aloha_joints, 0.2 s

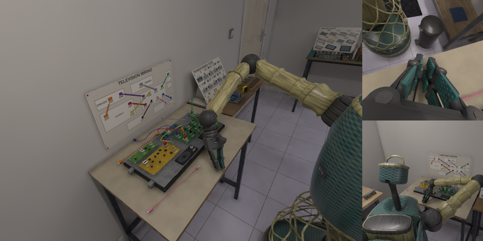R joints 108 50 63 119 125 58 -68, 573 -88 32, -28 45 -85, 85 52 -1, 11. Torso joints 518. Base. Camera 584 549 718, 20 -81 -55, -98 -20 -7
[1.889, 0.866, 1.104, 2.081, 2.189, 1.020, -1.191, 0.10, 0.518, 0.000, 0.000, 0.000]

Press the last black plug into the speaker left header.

[1.889, 0.867, 1.104, 2.081, 2.188, 1.019, -1.191, 0.07, 0.518, 0.000, 0.000, 0.000]
